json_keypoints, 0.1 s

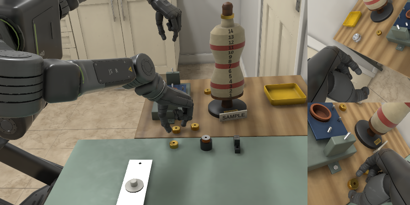R 492 -160 22, 0 0 -100, 82 57 0, 18, tips 15 24 124, 15 70 126, 6 44 71, -10 40 62, -22 40 57. L 457 241 139, 0 0 -100, -86 51 0, 16, tips 15 -25 124, 15 -68 125, 7 -44 74, -10 -40 66, -22 -39 59. Base. Camera 560 -923 518, -14 87 -48, 99 10 -10
{"right": {"points": [492.4, -159.8, 141.8, 476.0, -170.7, 21.9, 507.6, -149.0, 21.7], "thumb": [14.6, 23.6, 124.2], "index": [15.3, 70.1, 125.6], "middle": [6.2, 43.7, 71.4], "ring": [-9.7, 40.5, 62.1], "little": [-22.1, 40.1, 56.7]}, "left": {"points": [456.9, 241.6, 258.9, 441.4, 250.4, 138.9, 472.2, 232.0, 138.9], "thumb": [15.3, -25.1, 124.4], "index": [15.2, -68.4, 125.5], "middle": [6.6, -43.7, 74.2], "ring": [-10.0, -40.4, 65.7], "little": [-21.5, -39.2, 59.4]}, "base": [0.0, 0.0, 0.000]}

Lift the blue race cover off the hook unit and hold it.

{"right": {"points": [491.7, -159.3, 153.8, 475.4, -170.3, 33.9, 506.9, -148.6, 33.7], "thumb": [14.8, 23.2, 124.2], "index": [15.2, 70.3, 125.6], "middle": [6.2, 43.7, 73.4], "ring": [-9.7, 40.5, 63.7], "little": [-21.7, 39.7, 58.1]}, "left": {"points": [456.6, 241.7, 259.2, 441.2, 250.4, 139.1, 471.8, 232.1, 139.2], "thumb": [15.4, -25.3, 124.4], "index": [15.1, -67.9, 125.4], "middle": [6.5, -43.8, 74.4], "ring": [-10.0, -40.4, 65.4], "little": [-21.3, -39.3, 59.5]}, "base": [0.1, 0.1, 0.000]}
